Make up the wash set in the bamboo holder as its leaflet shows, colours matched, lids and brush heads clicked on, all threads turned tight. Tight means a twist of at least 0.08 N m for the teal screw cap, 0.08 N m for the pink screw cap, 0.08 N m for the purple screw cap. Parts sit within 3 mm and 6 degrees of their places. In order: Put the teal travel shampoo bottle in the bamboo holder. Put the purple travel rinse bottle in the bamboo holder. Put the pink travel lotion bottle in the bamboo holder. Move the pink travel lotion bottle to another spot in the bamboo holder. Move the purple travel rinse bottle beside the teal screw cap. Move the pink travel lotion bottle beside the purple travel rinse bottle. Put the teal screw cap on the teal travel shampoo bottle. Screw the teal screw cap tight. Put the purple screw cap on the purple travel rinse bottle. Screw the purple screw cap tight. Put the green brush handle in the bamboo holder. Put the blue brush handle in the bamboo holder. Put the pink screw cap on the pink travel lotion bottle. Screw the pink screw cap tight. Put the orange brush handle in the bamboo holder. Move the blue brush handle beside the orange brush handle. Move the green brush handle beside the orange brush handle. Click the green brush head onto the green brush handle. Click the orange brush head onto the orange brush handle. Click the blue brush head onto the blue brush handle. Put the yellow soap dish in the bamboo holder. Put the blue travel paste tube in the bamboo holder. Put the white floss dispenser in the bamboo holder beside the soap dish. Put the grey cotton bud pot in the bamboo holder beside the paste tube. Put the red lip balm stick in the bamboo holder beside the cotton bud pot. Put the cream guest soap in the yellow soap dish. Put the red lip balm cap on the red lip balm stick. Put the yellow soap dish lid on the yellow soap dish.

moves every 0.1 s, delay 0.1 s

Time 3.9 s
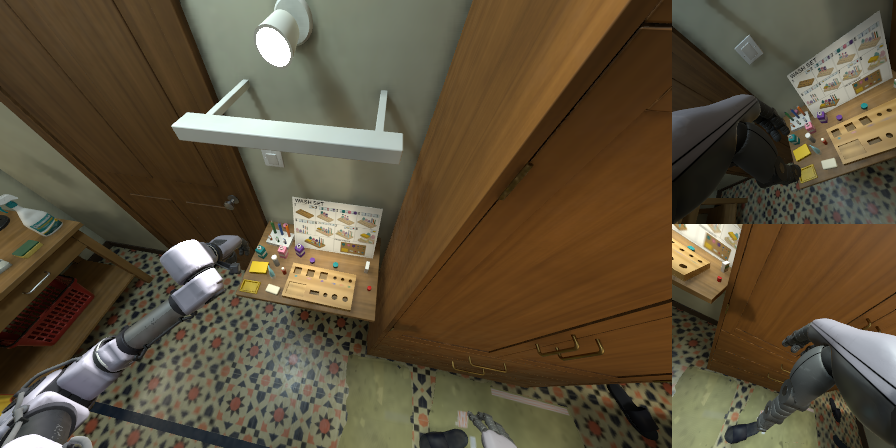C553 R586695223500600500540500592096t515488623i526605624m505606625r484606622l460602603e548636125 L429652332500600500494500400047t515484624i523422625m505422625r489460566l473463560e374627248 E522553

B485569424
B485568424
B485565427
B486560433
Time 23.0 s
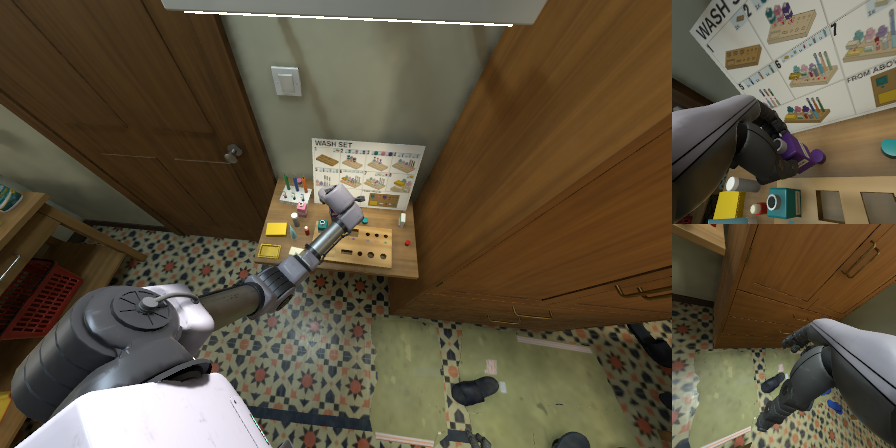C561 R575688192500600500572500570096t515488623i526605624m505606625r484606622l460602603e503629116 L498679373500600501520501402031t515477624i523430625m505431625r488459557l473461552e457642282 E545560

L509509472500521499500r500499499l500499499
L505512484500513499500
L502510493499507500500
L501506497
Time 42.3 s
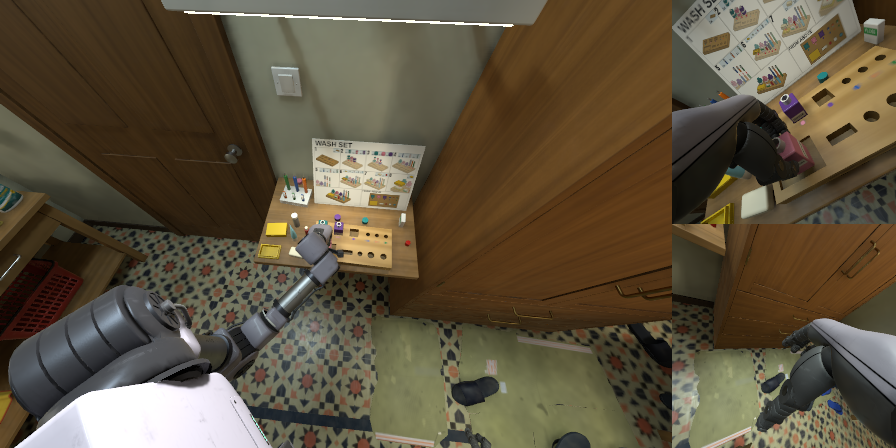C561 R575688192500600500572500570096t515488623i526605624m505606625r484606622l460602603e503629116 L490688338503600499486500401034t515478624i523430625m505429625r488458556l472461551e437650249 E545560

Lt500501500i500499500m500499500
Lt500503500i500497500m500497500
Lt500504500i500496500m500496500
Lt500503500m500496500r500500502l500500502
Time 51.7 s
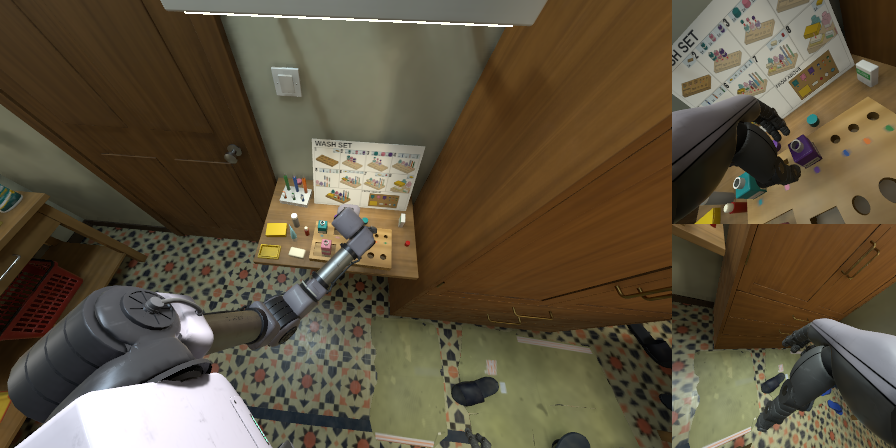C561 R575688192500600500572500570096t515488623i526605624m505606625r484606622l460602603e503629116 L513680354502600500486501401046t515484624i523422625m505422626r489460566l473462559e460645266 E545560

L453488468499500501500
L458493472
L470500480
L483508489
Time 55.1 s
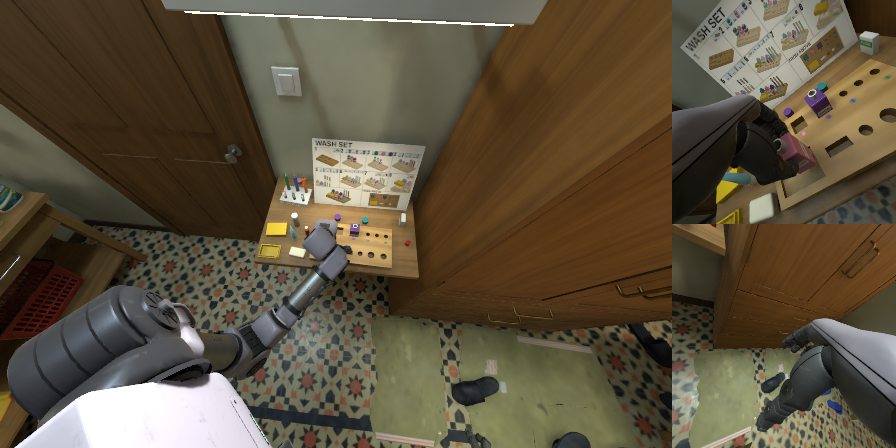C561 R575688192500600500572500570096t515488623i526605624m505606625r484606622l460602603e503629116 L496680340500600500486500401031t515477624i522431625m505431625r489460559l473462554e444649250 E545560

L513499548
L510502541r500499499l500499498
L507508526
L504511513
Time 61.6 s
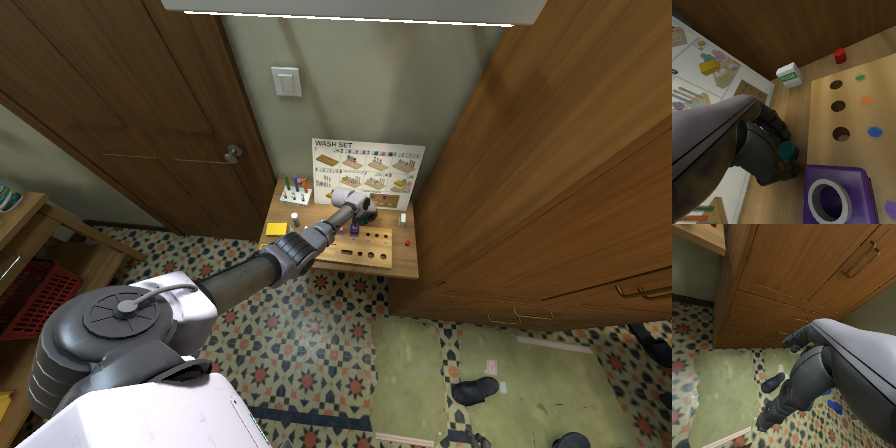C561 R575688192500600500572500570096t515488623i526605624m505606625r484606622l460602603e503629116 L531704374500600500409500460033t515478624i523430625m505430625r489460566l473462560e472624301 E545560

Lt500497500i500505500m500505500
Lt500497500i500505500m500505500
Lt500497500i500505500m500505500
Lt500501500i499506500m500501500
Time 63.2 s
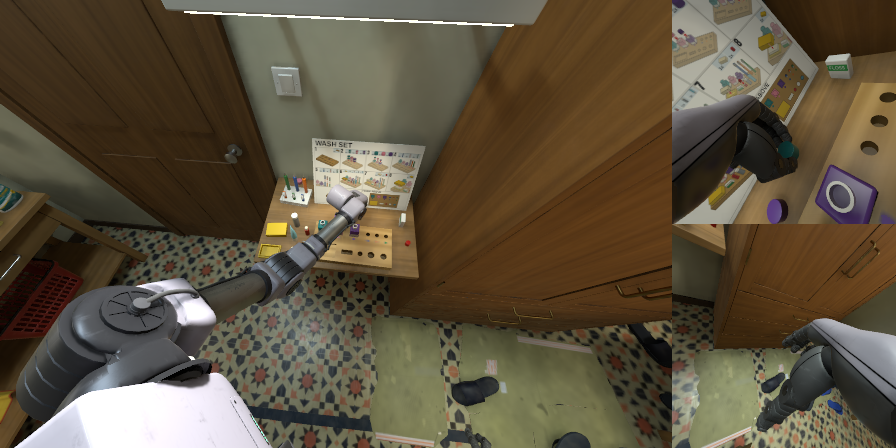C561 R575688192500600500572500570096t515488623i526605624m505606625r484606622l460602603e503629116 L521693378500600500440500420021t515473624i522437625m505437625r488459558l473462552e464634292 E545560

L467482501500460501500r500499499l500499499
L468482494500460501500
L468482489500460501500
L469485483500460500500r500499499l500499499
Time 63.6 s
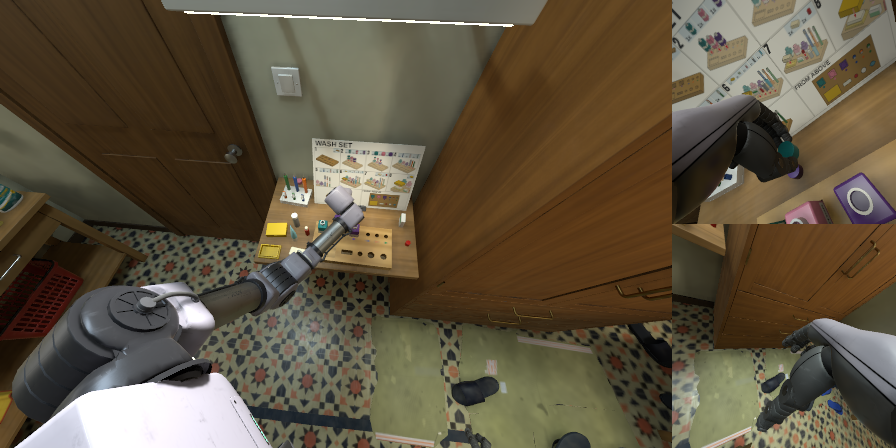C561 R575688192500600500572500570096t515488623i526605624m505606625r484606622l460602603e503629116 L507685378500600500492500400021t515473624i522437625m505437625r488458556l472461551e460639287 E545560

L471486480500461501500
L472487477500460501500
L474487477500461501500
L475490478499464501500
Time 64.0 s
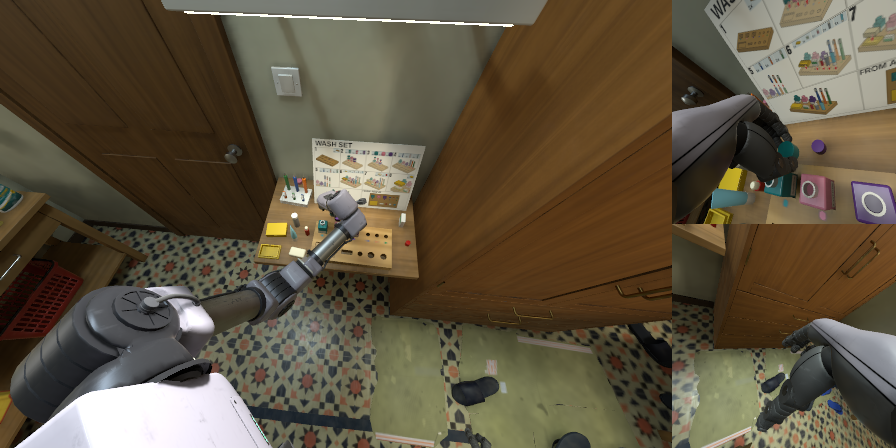C561 R575688192500600500572500570096t515488623i526605624m505606625r484606622l460602603e503629116 L495680370501600501547500412021t515473624i522437625m505437625r488457556l472460550e459641281 E545560

L478493480499468501500
L483500485499475501500
L490507491499483501500
L495507495499491501500
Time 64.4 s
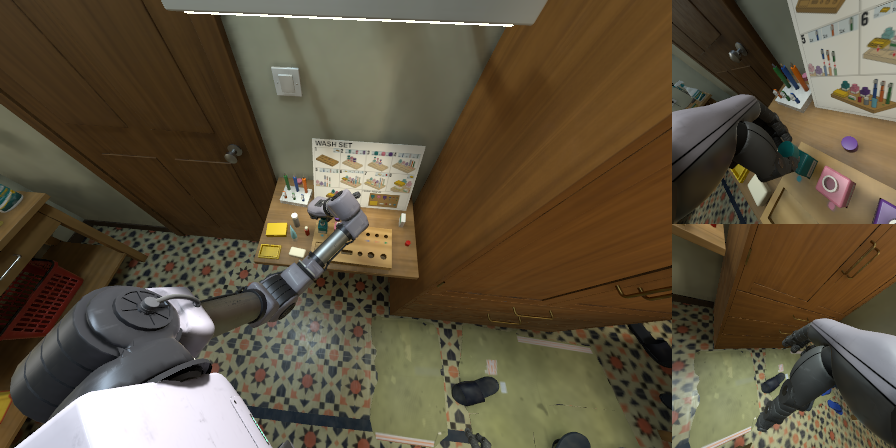C561 R575688192500600500572500570096t515488623i526605624m505606625r484606622l460602603e503629116 L487678363500600501578500437021t515473624i522437625m505437625r488457556l472460550e460642280 E545560

L498504498
hold
hold
hold
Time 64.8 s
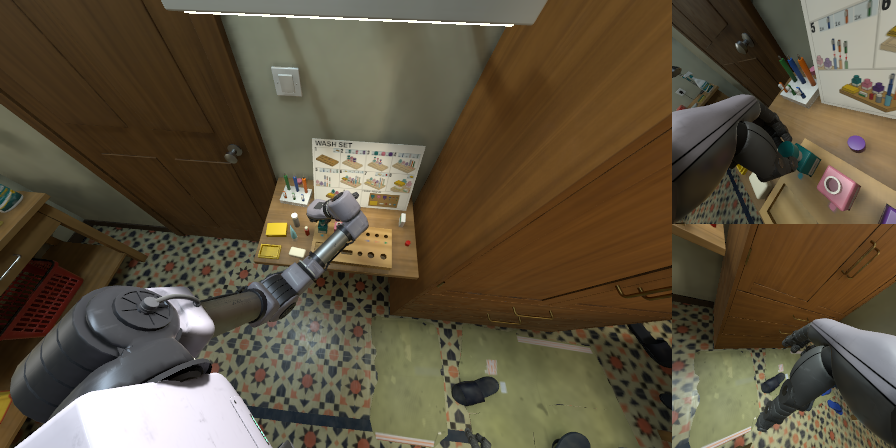C561 R575688192500600500572500570096t515488623i526605624m505606625r484606622l460602603e503629116 L486680362499600500581501441021t515473624i522437625m505437625r488457556l472460550e460642280 E545560

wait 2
L500501500
L500503500
L500505501
L500506501
L500506500
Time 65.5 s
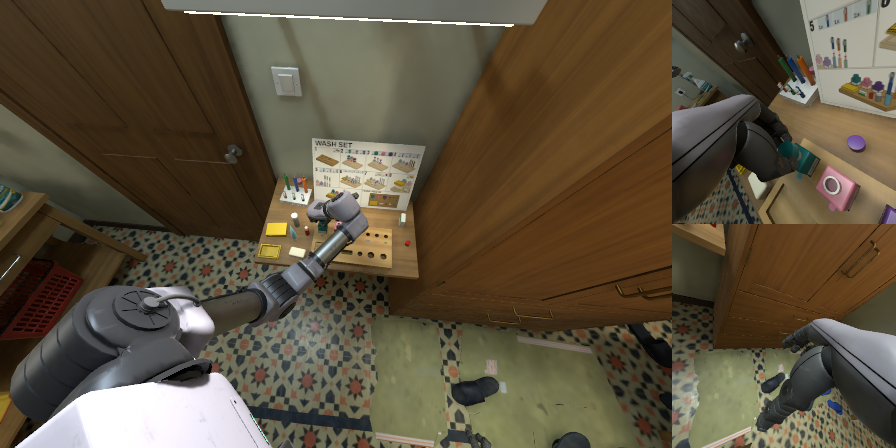C561 R575688192500600500572500570096t515488623i526605624m505606625r484606622l460602603e503629116 L486681362499600500581501441021t515473624i522437625m505437625r488457556l472460550e460641280 E545560

L500506500t501484495
L500506500
L500504500
hold
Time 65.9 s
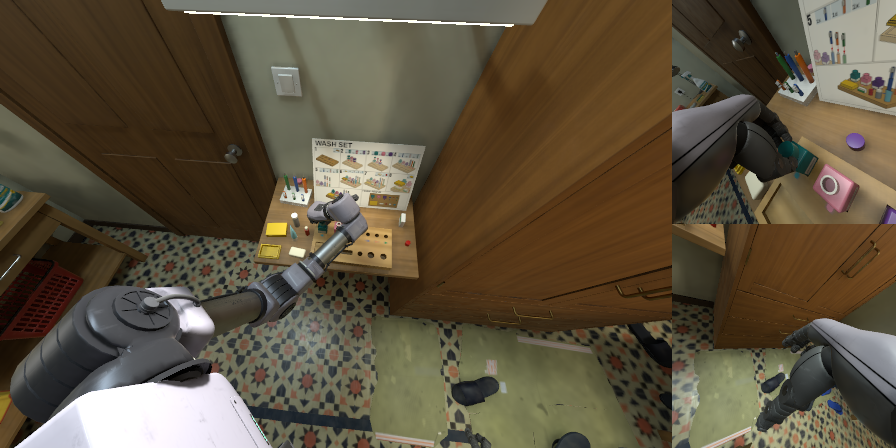C561 R575688192500600500572500570096t515488623i526605624m505606625r484606622l460602603e503629116 L486683362499600500581501441021t515472624i522437625m505437625r488457556l472460550e460642280 E545560

hold
L500501499500504500500
L500502499500523500500
L500502499499544500500t501483495i499509497
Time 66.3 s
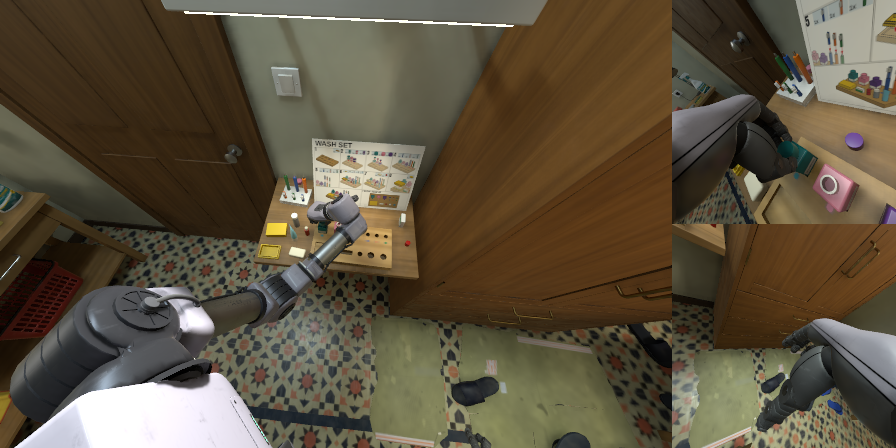C561 R575688192500600500572500570096t515488623i526605624m505606625r484606622l460602603e503629116 L486683362500600500578500437021t515472624i522437625m505437625r488457556l472460550e460642279 E545560

L499502498499556500500
L500502499500559500500
L501502499501560499500
L500502498500558499500
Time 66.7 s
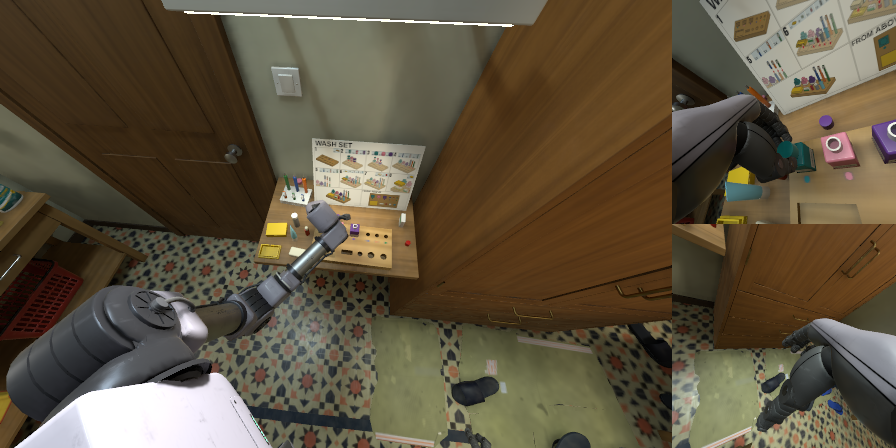C561 R575688192500600500572500570096t515488623i526605624m505606625r484606622l460602603e503629116 L486683362499600500512500401020t515473624i522437625m505437625r488457556l472460550e444647273 E545560

L500501498500559499500
L500501498500559499500
L500502498500559499500
L499502498499560499500
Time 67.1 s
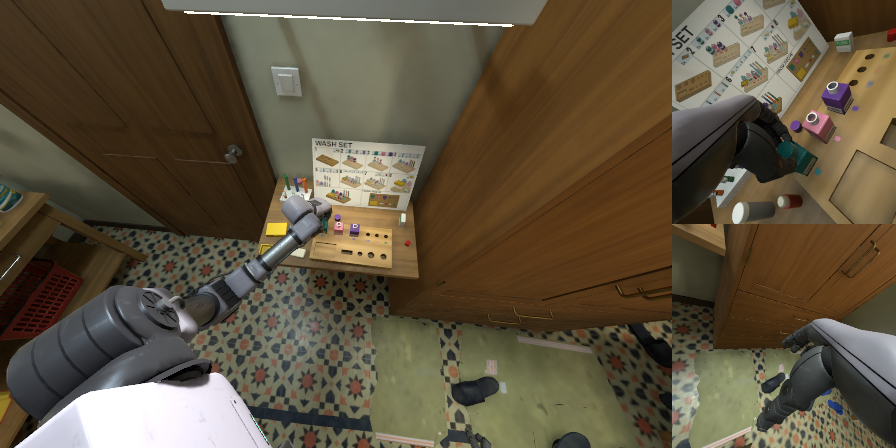C561 R575688192500600500572500570096t515488623i526605624m505606625r484606622l460602603e503629116 L487683361499600500434499425020t514473624i522438625m505437625r488457556l472460550e423644278 E545560

L499502498499558499500
L499501499499558499500
L499501499499559499500t503482495
L499501499499560499500
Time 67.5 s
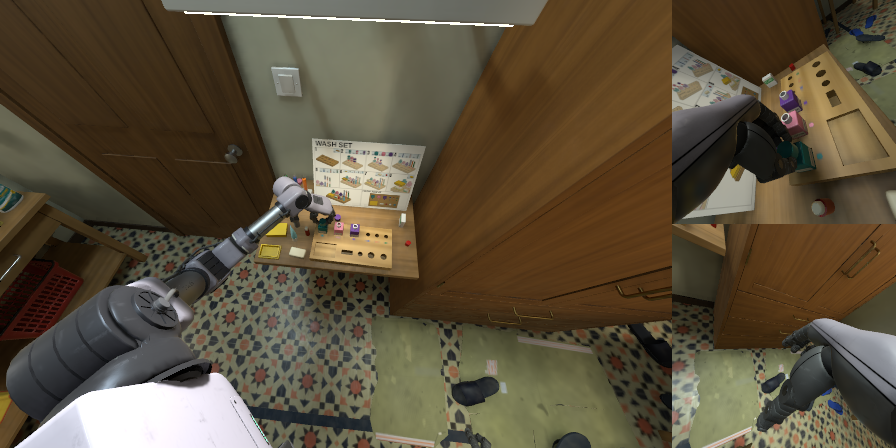C561 R575688192500600500572500570096t515488623i526605624m505606625r484606622l460602603e503629116 L486684361499600501400499497020t514473624i522438625m505437625r488457556l472460550e415635294 E545560

L499501499499560499500
L499501499499556500500t501486496i500506498m500506498
L500501498498536500500t500495499i500502499m500502499
Lt500501500i500501500m500499500
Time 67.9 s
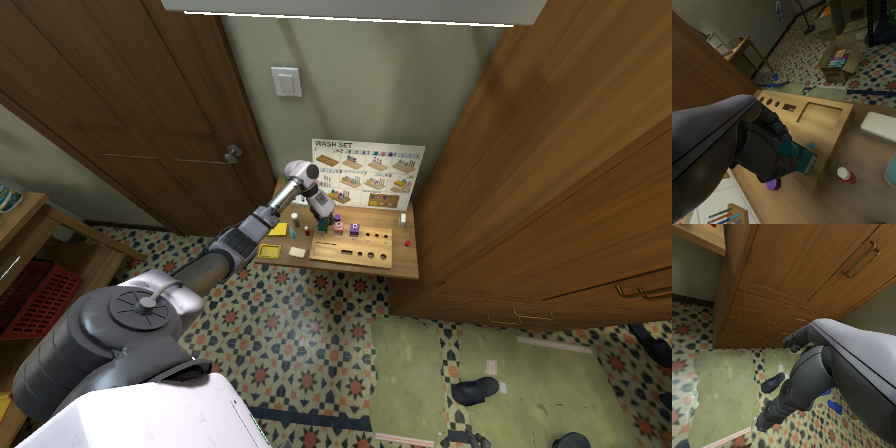C561 R575688192500600500572500570096t515488623i526605624m505606625r484606622l460602603e503629116 L486684361500600501427500568021t516473624i522437625m505437625r488457556l472460550e434629307 E545560

Li500499500
Lt500501500m500499500
Li500499500m500499500
L500500500500496500500t500503500i500497500m500497500
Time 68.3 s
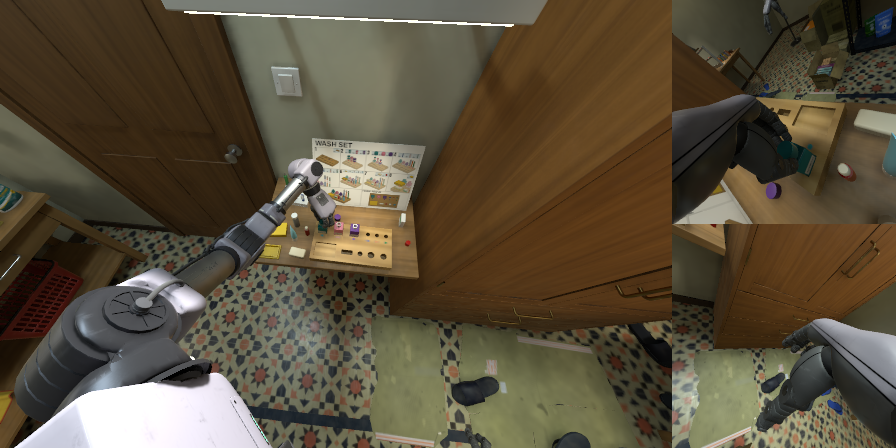C561 R575688192500600500572500570096t515488623i526605624m505606625r484606622l460602603e503629116 L486684361500600500431500572024t515475624i522436625m505435625r488457556l472460550e438627309 E545560

L500500501501478500500t500505500i501494500m500494500r500501503l500501503
L500500501501457501500t500504500r500501505l501502505
L499501499500446500500t500501500i500496500r500501505l501503506
L501500499500442499500t500499500r500501506l500501505
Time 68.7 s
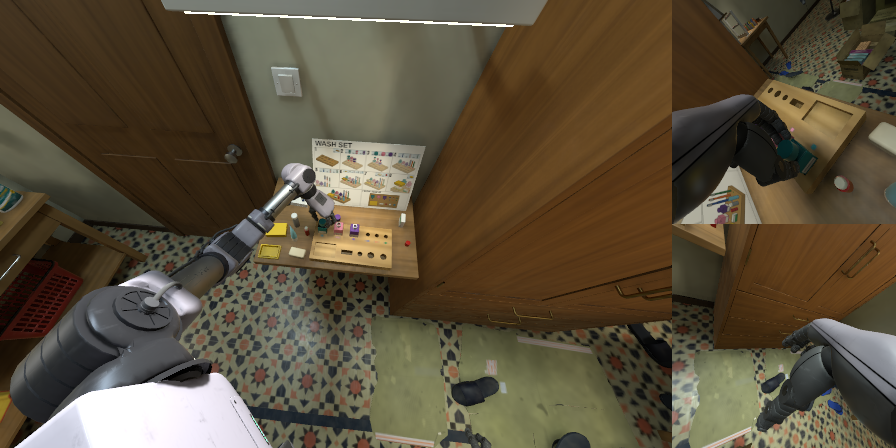C561 R575688192500600500572500570096t515488623i526605624m505606625r484606622l460602603e503629116 L486684361498600500408498540034t515479624i523430625m505430625r488458559l473462554e429630305 E545560

L502499500500442499500m500499500r500501505l500500504
L502499500501443499500r500501504
L502500500501442499500
L502500500502443499500
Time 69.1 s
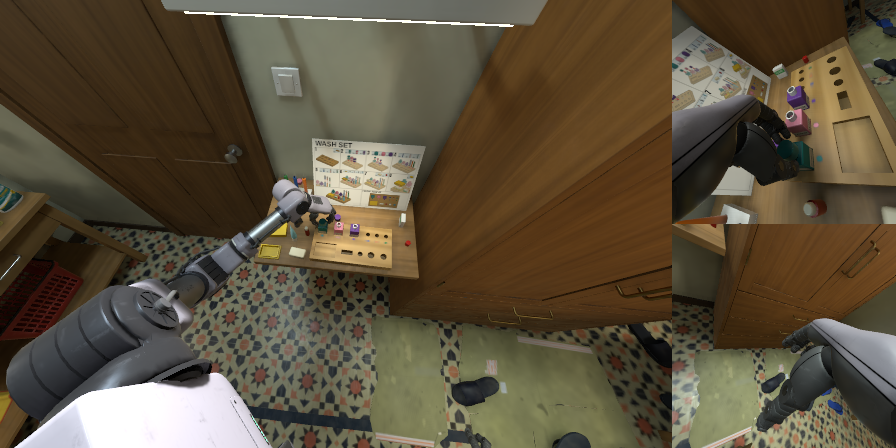C561 R575688192500600500572500570096t515488623i526605624m505606625r484606622l460602603e503629116 L486684361499600499408498460034t515478624i523429625m505429625r489460565l473462559e415636292 E545560

L501499501502443500500
L501499502502442500500
L500500501501441500500
L500500501501442501500
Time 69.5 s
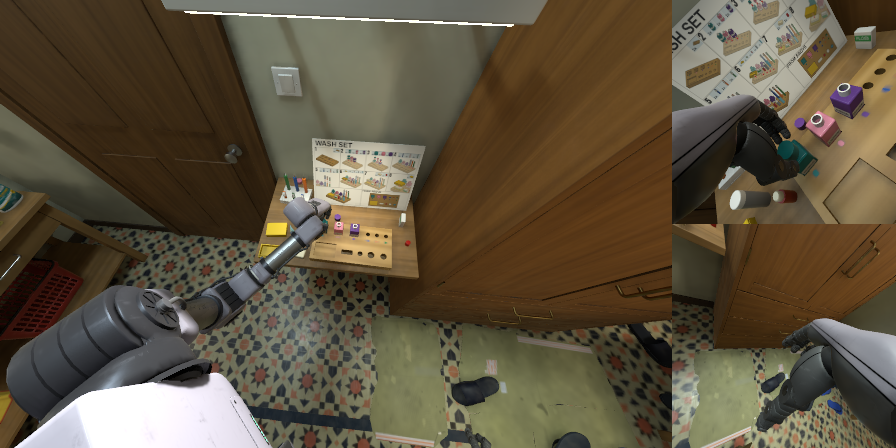C561 R575688192500600500572500570096t515488623i526605624m505606625r484606622l460602603e503629116 L486684362500600499466499406034t515478624i523429625m505429625r489460566l473462559e425645276 E545560

L500499501501443501500
L501499501501443501500
L500499501500443502500
L500499501500446502500
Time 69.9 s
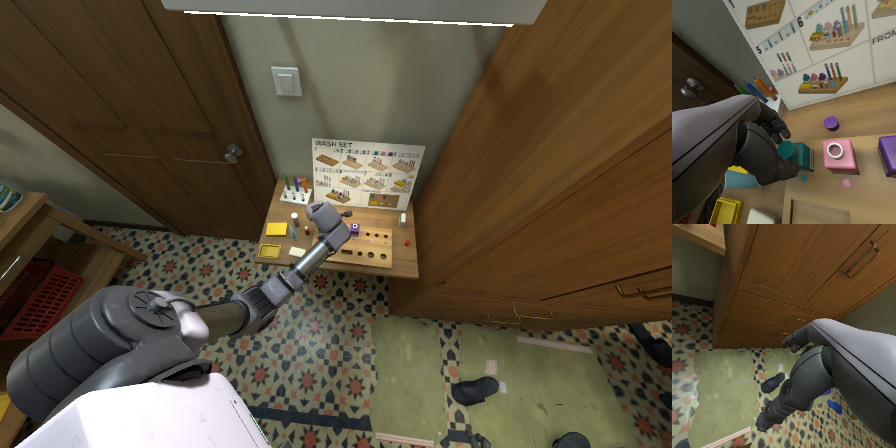C561 R575688192500600500572500570096t515488623i526605624m505606625r484606622l460602603e503629116 L486684362501600500544499410034t515478624i523429625m505428625r489460566l473462559e446646273 E545560

L500498501501461502500
L499499500500478501500
L499500499
L500500500500497501500
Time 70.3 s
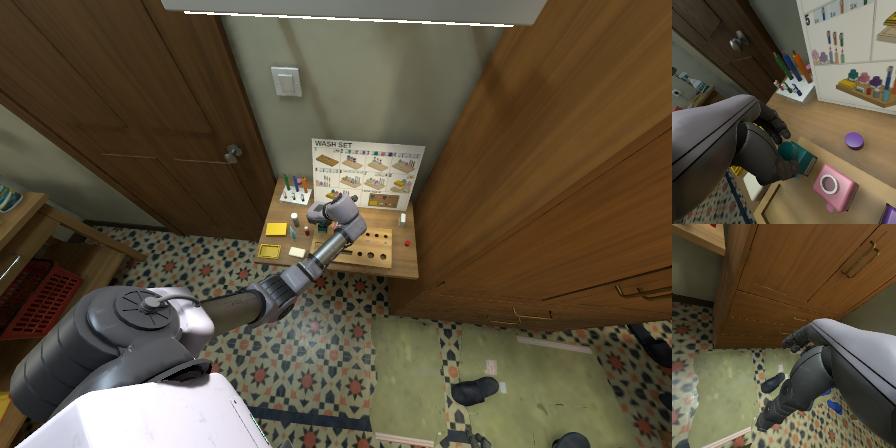C561 R575688192500600500572500570096t515488623i526605624m505606625r484606622l460602603e503629116 L486684362500600500581500441034t515478624i523429625m505428625r489460566l473462559e459642279 E545560

hold
L500500500500500500500
hold
hold
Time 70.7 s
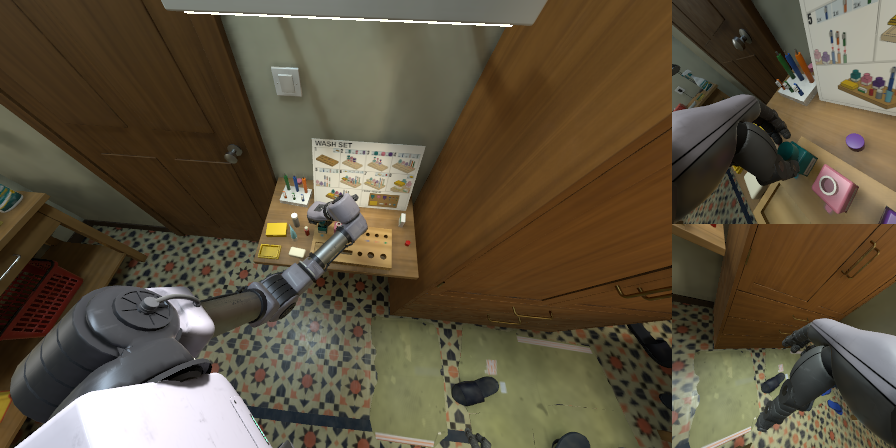C561 R575688192500600500572500570096t515488623i526605624m505606625r484606622l460602603e503629116 L486683362500600500581500442034t515478624i523429625m505428625r489460566l473462559e460642280 E545560

hold
L501500500
Lt500499500i500501500m500502500
L502499500t500496500i500504500m500505500
L502498500
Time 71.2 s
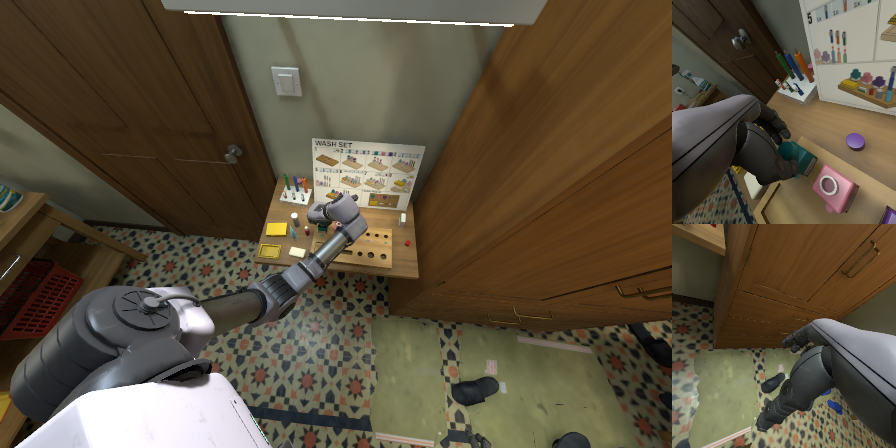C561 R575688192500600500572500570096t515488623i526605624m505606625r484606622l460602603e503629116 L486683362500600500581500442033t515477624i523429625m505430625r489460566l473462559e460642280 E545560

L502499500t500496500i500504500m500505500
Lt500497500i500504500m500505500
Lt500497500i500504500m500505500
Lt500502500i500504500m500499500
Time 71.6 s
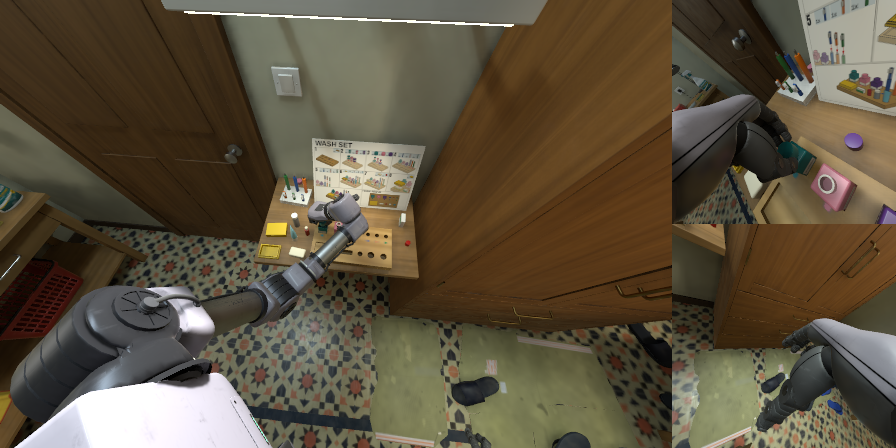C561 R575688192500600500572500570096t515488623i526605624m505606625r484606622l460602603e503629116 L487683362500600500581500442024t515474624i522435625m505435626r489460566l473462559e461641280 E545560

L500500499i500504500
L500500499500504500500t500498500i500499500m500502499
L500501499500524500500t500491498i500502499m500506498r500500499l500500499
L500501499499545500500t501488498i500504499m500507498r500500497l500500497
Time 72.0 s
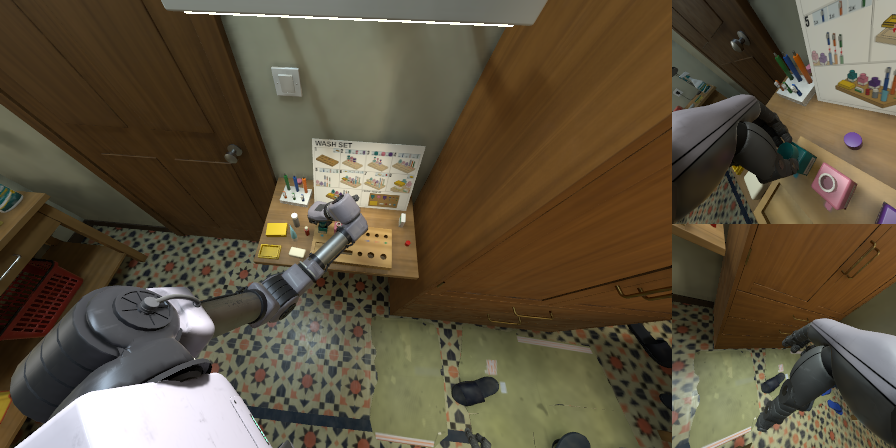C561 R575688192500600500572500570096t515488623i526605624m505606625r484606622l460602603e503629116 L487683362500600500578500438024t515474624i522436625m505435625r489460566l473462559e460642279 E545560

L499501498500556500500t500490498i500504499
L499500499500558500500t500490498i500504499m500507498r500500497l500500498
L500500499500559499500t500488497i500505498m500508497r500500497l500500498
L500500499500558499500t500486496i500506498m500509497l500500498
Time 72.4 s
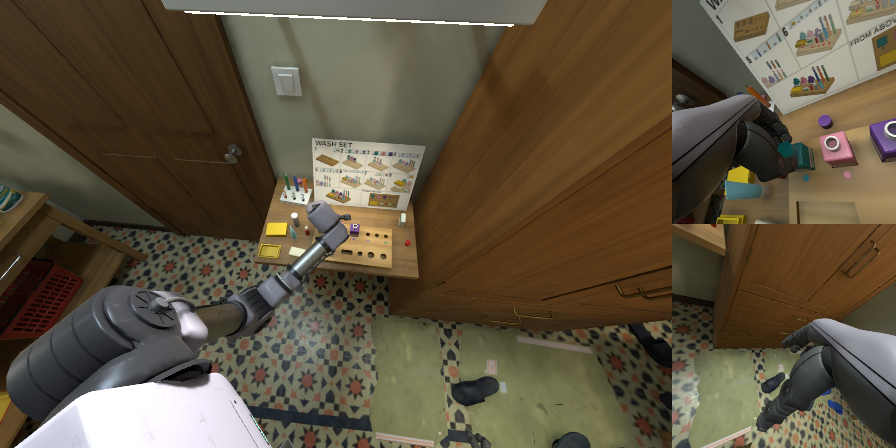C561 R575688192500600500572500570096t515488623i526605624m505606625r484606622l460602603e503629116 L487683362499600499512499401021t516472624i522437625m505436625r489460562l473462556e444647272 E545560

L499500499501559499500t500484495m500510496r500500497l500500498
L499500499500559499500t500483495i499507498l500499498
L498500499500560499500m500511496r500499497l500499498
L498500500499559499500l500499498
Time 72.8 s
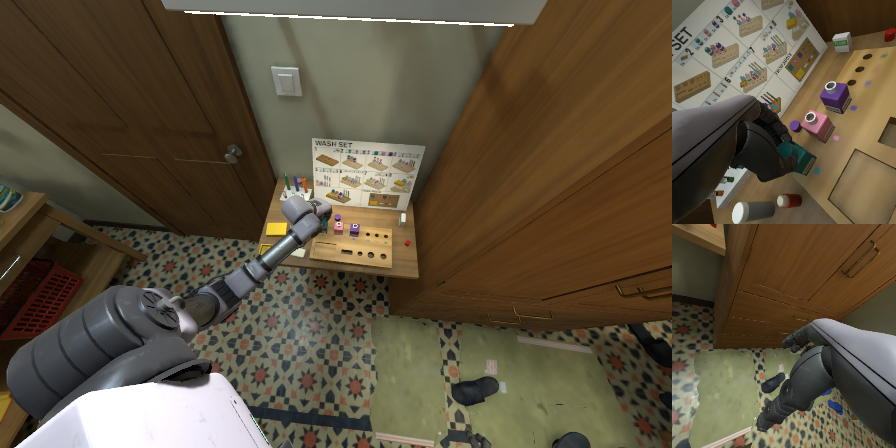C561 R575688192500600500572500570096t515488623i526605624m505606625r484606622l460602603e503629116 L487683361498600500435499424020t516472624i522438625m505436625r489460559l473461553e423644278 E545560

L498500500499558499500l500499498
L498500500499559499500r500499499
L499500501499559499500
L499499501499560499500
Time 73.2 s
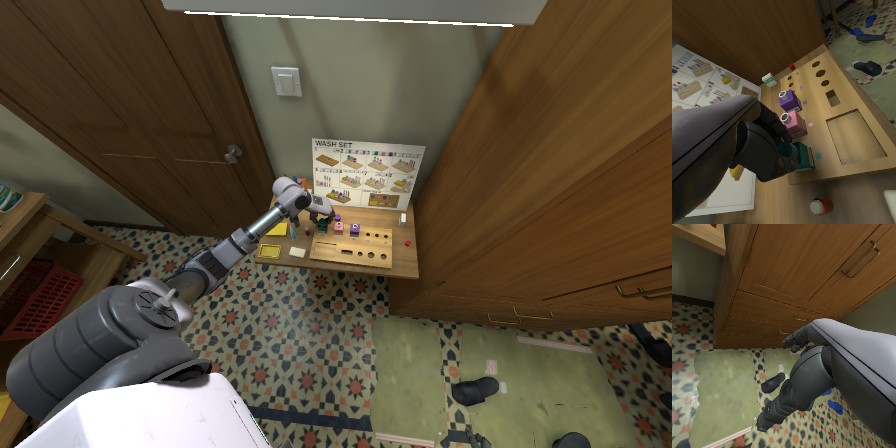C561 R575688192500600500572500570096t515488623i526605624m505606625r484606622l460602603e503629116 L486684361498600501400498497020t516472624i522438625m505436625r488458557l472460551e415635294 E545560

L499499501498559499500
L499500501498556500500t500487497i500505499m500508497r500499500
L501499501499536500500t500496499i500502500m500503499
L501499500499515500500t500501500i500499500m500499500r500501500
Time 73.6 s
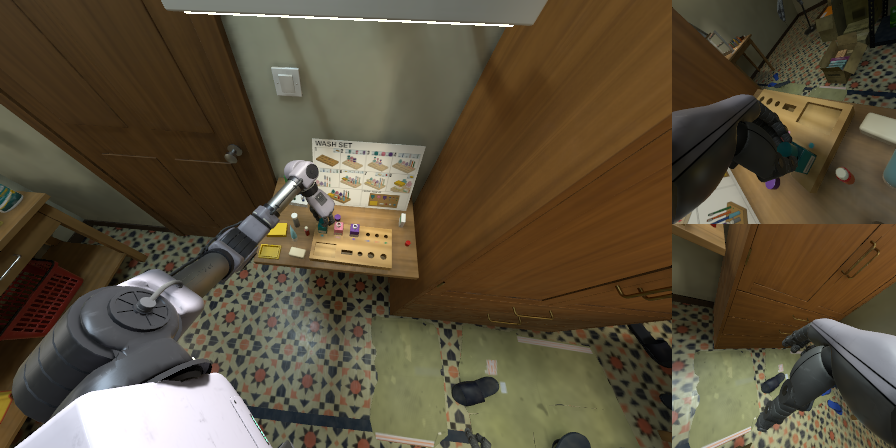C561 R575688192500600500572500570096t515488623i526605624m505606625r484606622l460602603e503629116 L486683361500600501427500568020t515472624i522438625m505436626r488457556l472460551e433629307 E545560

Lr500501500
Lm500499500
L501500500t500501500i500499500m500499500
L501500500500496500500t500503500i500497500m500497500
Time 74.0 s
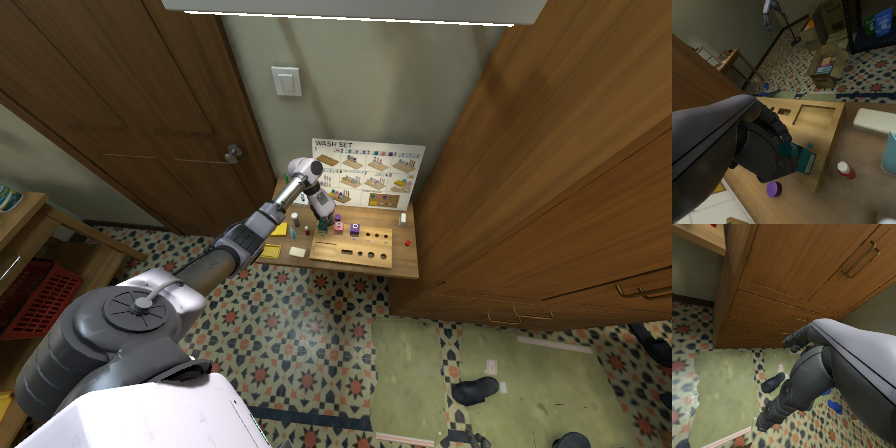C561 R575688192500600500572500570096t515488623i526605624m505606625r484606622l460602603e503629116 L486683361500600500431500572024t516473624i522436625m505434626r488458556l472460551e438627309 E545560

L500500499500478500500t500506500i501494500m500494499r500501503l500501502
L499500499500457500500t500504500i501494500r500501505l500501504
L499501498500445500500t500501500m500498500r500501505l500501505
L501500498500443500500r500501506l500501505
